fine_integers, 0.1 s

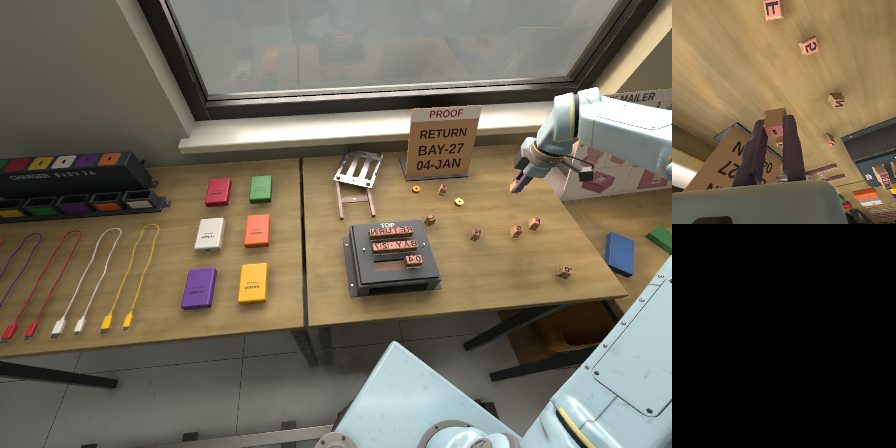R 639 163 127, 1 0 -100, -93 -36 -1, 18. Base. Camera -4 229 627, 45 35 -82, 62 -78 0
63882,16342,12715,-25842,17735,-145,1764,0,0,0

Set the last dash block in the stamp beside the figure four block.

57799,18534,12715,-26443,16820,-141,1248,-16,14,-2
